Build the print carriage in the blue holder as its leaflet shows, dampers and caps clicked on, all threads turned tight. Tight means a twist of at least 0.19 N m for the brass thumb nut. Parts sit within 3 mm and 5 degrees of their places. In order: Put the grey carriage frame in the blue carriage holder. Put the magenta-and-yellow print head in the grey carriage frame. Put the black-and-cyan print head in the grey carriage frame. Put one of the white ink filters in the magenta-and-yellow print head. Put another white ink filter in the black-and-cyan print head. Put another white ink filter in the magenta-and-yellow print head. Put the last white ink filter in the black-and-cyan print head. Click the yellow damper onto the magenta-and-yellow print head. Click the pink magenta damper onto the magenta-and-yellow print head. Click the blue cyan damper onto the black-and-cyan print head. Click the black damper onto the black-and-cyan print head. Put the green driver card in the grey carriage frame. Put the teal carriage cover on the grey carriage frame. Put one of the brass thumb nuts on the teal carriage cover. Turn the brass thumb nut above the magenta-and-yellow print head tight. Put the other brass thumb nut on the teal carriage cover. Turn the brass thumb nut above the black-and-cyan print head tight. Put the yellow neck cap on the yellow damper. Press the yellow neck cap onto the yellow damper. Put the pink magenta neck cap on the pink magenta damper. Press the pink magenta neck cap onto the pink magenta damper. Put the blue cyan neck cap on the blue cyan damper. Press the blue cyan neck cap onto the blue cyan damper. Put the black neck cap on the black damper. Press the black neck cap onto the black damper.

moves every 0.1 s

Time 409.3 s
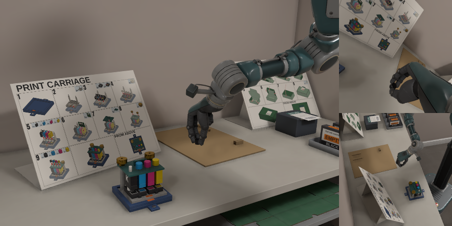C515 R521583489500600500452500588007t515536624i524559625m506557625r490543555l478542551e607522504

R461488459
R461488459
R460488459e452520474
R460489458e451515473
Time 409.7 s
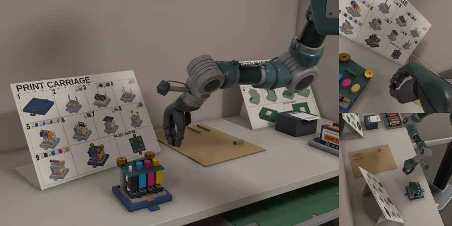C515 R503578472500600500452500588007t515536624i524559625m506557625r490543555l478542551e587534494

R460490459e452511470
R461492459e454508468
R463496461e458505468
R467500465e464503470
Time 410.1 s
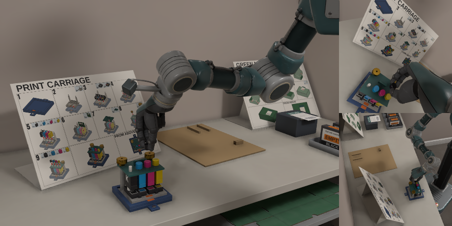C515 R486575456500600500452500588007t515536624i524559625m506557625r490543555l478542551e567538481

R474506472e474501476
R482511480499500500500
R491512489
R498510496
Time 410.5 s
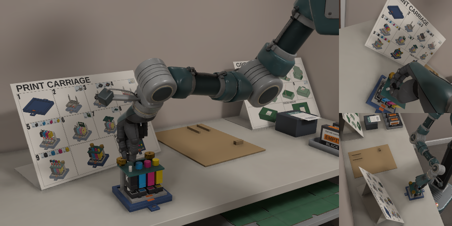C515 R477578447500600500452500588007t515536624i524559625m506557625r490543555l478542551e558538473

R501506498
R501502499
hold
Rt502511497m501496499
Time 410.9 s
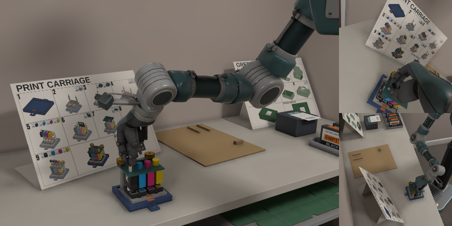C515 R477580447500600499452500588007t515536624i524559625m506557625r490543555l478542551e559538472

hold
R501501498501500500500
R502502498
R502502498
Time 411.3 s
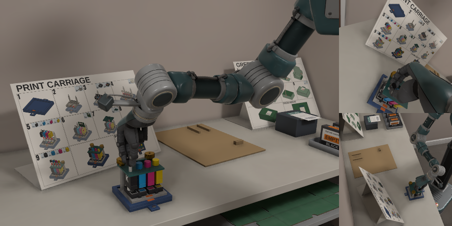C515 R477580447500600500452500588008t515535625i524559625m507557625r490543555l478542551e559539472

R501502499
R500503499
R500503498
R501503498
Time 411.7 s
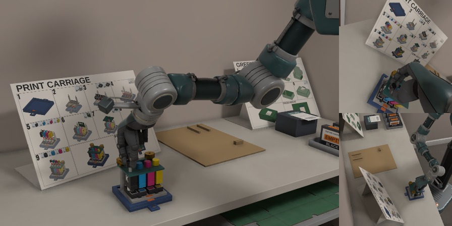C515 R478582447500600500452500588008t515535625i524559625m507557625r490543555l478542551e559539472

R501503498
hold
R500501499
hold
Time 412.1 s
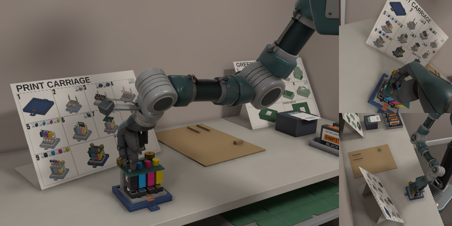C515 R478583447500600500452500588008t515535625i524559625m507557625r490543555l478542551e559539472

hold
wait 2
R501502499
hold
R500502498
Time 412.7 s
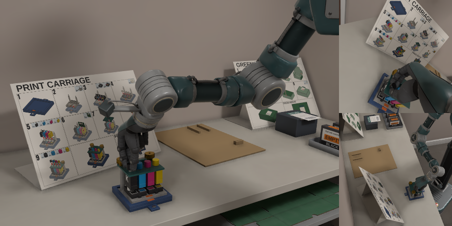C515 R478583447500600500452500588008t515535625i524559625m507557625r490543555l478542551e560539472

R500500498
hold
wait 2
Rt501506498i499496499m500498499
Rt499500500i500499500m500499500
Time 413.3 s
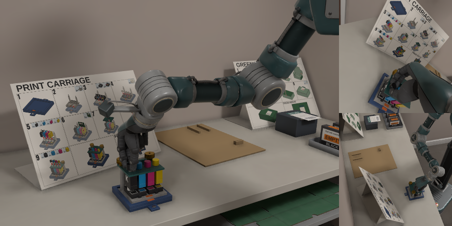C515 R478583447500600500452500588008t515535625i524559625m507557625r490543555l478542551e560539471

Rt500499500i500501500m500501500
Rt500499500i500502500m500502500
Rt500498500i500502500m500503500
Rt500497500i500503500m500503500
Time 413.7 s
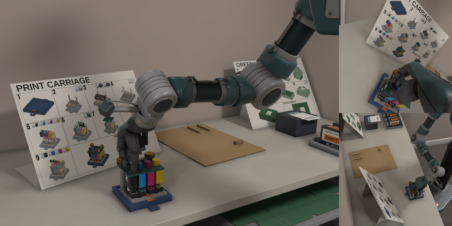C515 R478583447500600500452500588013t514533625i524561626m507559626r490543555l478542551e560539471

Rt500497500i500503500m500504500
Ri500502500
Rt501499500i499500500r500498504l500499504
Ri500499500l500499503
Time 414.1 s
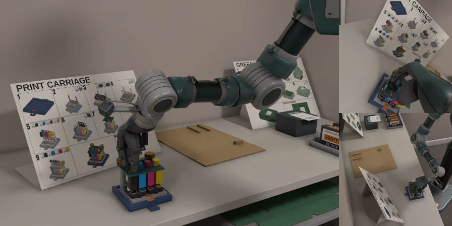C515 R478583447500600500452500588018t514530625i524564625m507563626r490543556l478541551e560539471

R500499499r500498507l501498506
R500496499r500500504l501499503
R501493499r500500502l500500503
R501491499r500500502l500500502
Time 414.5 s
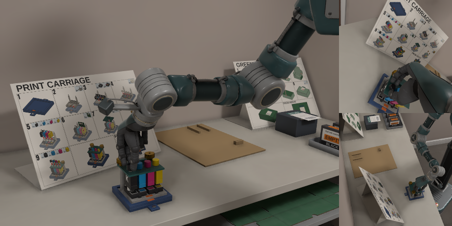C515 R478582447500600500452500588018t515530625i524563625m507563626r490541562l478540557e559539472

R501493499
Rr500500502
Rr500500502l501500501
Rl501500501
hold
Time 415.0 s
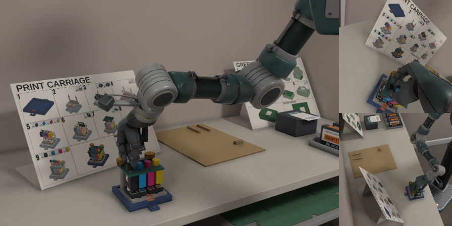C515 R478580447500600500452500588018t515530625i524563625m507563626r490541565l479539559e559539472

R499499500t500496500i500505500m500505500r500499501
R498497502501499501500t500490500i500511500m500510500
R496495506502499503500t500485500i500515500m500515500
R494495510503500504500t500483500i500517500m499517500
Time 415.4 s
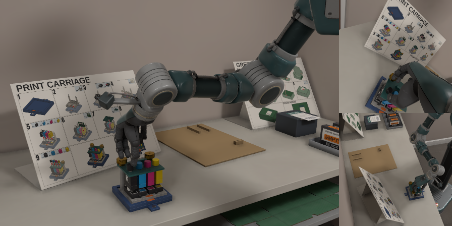C515 R476579449497600502451497587042t515518625i524575626m507575626r490540566l479539559e559538473

R493496513504500504500
R492497514504500504500
R493498512503500504500
R495500508502500503500e498496507
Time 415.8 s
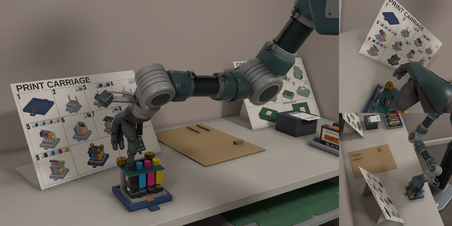C515 R473578455492599507451490587060t515509625i524584626m506585626r490540566l479539559e559537476

R498500504
R499500501
hold
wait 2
R501501498
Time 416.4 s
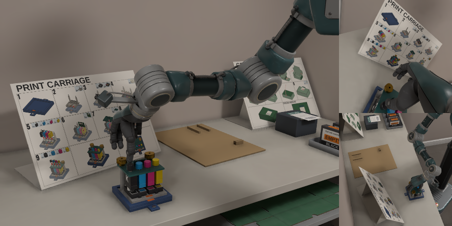C515 R472578456492599507451489587060t515509625i524584626m506585626r490540566l479539559e559536477

R502503498
R503506498
R502508499
R502511499501501500500
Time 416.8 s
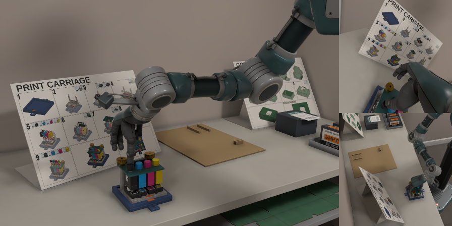C515 R473579456491599507451490587060t515510625i524584626m506585626r490540566l479539559e559537477

R503515499
R503518500t500499500
R504519500t501499500
R504520500
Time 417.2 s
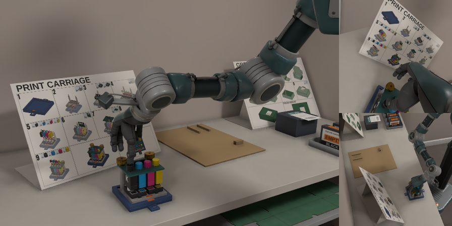C515 R473580455491599505452491587059t514511624i524584626m506585626r490540566l479539559e559537476

Rt502498500
Rt502497501
Rt502496501
R503517501
R502514501t502495502
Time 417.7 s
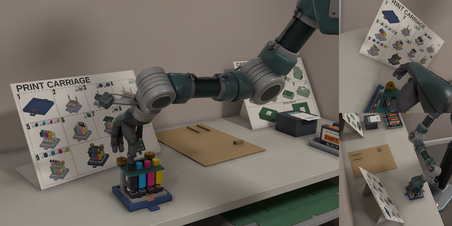C515 R473580455491599505452492587058t514511623i524584626m506585626r490540566l479539559e560537476

R502509501
R501504500t502495502
R501500500
R501497499
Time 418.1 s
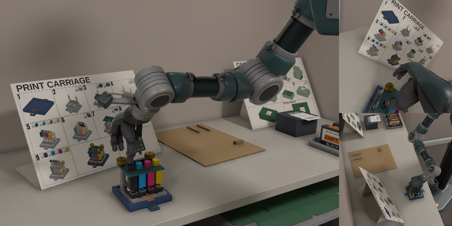C515 R473579456492599506452491587061t515509625i524584626m506585626r490540566l479539559e559537476

R502495498t501497500
Rt500500499
R501498498t499502499
Rt499503499
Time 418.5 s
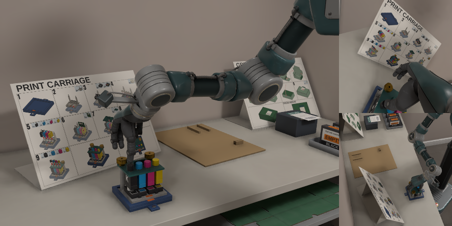C515 R473578456491599508452489587061t516509624i524584626m506585626r490540566l479539559e559537476

hold
R500499499t499497500i500504500m500504500
R501495499t499491500i500510500m500509500
R501489499t500491500m500509500
R504482502t500494500e498495508
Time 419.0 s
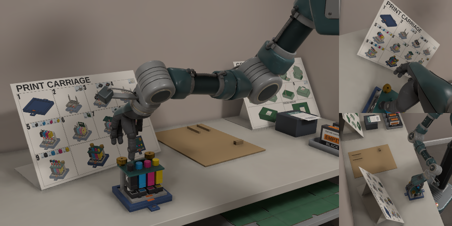C515 R473575456491599508452489587077t515501624i524593626m506593626r490540566l479539559e559537476

R507476506
R513470513
R517468518
R518470519
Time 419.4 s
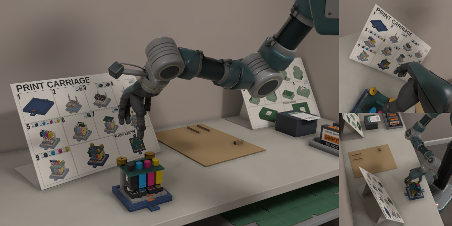C515 R479563463491599508452489587080t515499624i524594626m506594626r490540566l479539559e562534483

R517476517
R515485515e511493517
R513492513
R508499507
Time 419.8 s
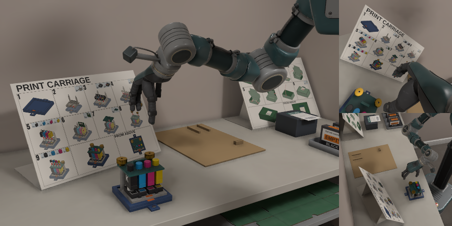C515 R485557469491599508452489587080t515499624i524594626m506594626r490540566l479539559e567532490

R504504502
R501504499
hold
hold
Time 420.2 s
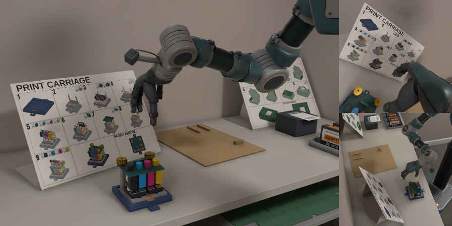C515 R485558469491599508452489587080t515499624i524594626m506594626r490540566l479539559e568532490

hold
hold
hold
hold
